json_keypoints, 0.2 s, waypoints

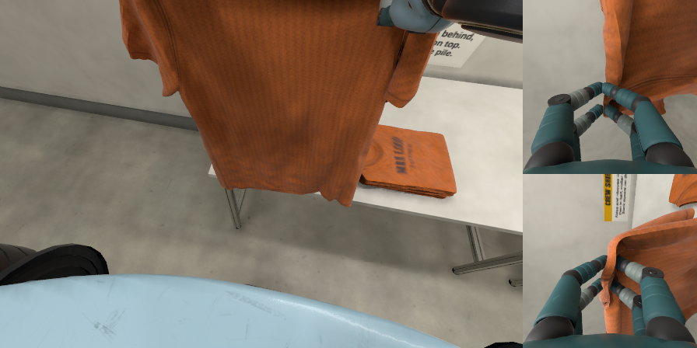R 475 -86 1482, 91 0 -42, -42 -1 -91, 0, tips 19 -7 132, 19 9 131, -19 3 130, -19 -14 131. L 474 262 1482, 91 0 -42, -42 0 -91, 0, tips 19 -5 128, 19 -15 129, -19 -16 130, -19 -1 129. Base. Head 12 60. Camera 113 15 1614, 49 10 -87, 20 -98 0
{"right": {"points": [366.1, -86.7, 1532.0, 479.3, -86.3, 1490.7, 470.8, -86.4, 1472.4], "thumb": [18.8, -6.9, 132.3], "index": [18.6, 9.4, 131.2], "middle": [-18.6, 2.8, 130.2], "ring": [-18.6, -13.6, 130.5]}, "left": {"points": [364.9, 261.3, 1531.9, 469.7, 261.6, 1472.7, 478.1, 261.5, 1490.9], "thumb": [18.5, -4.6, 128.3], "index": [18.6, -14.6, 129.3], "middle": [-18.6, -16.1, 130.0], "ring": [-18.6, -0.8, 128.8]}, "base": [0.0, 0.0, 0.000], "head": [0.202, 1.051]}

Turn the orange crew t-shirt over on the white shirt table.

{"right": {"points": [367.5, -86.6, 1531.9, 480.6, -86.3, 1490.4, 472.1, -86.4, 1472.3], "thumb": [18.4, 17.5, 118.1], "index": [18.6, -23.1, 110.7], "middle": [-18.6, -24.6, 110.2], "ring": [-18.6, 16.0, 113.5]}, "left": {"points": [366.2, 261.4, 1531.8, 471.0, 261.9, 1472.4, 479.4, 261.8, 1490.5], "thumb": [18.5, -19.2, 118.3], "index": [18.6, 10.8, 116.1], "middle": [-18.6, 12.2, 114.8], "ring": [-18.6, -25.8, 110.6]}, "base": [-7.4, 0.8, -0.001], "head": [0.201, 1.051]}
